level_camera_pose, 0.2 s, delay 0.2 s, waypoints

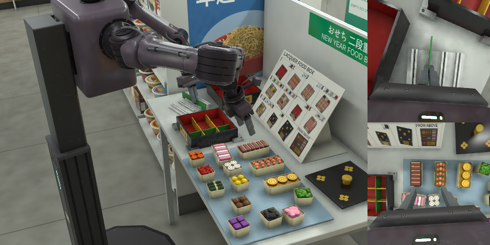R 161 805 1356, 30 95 13, 41 0 -91, 63. L -8 946 1851, 17 96 -24, -82 0 -58, 2. Base. Camera 980, -3 50 87, 100 6 0
R540701589530595513541500409063 L498737713517596476418500442002 B500500500

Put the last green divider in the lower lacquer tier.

R540701589529595513541500409063 L498732713517596476419500442000
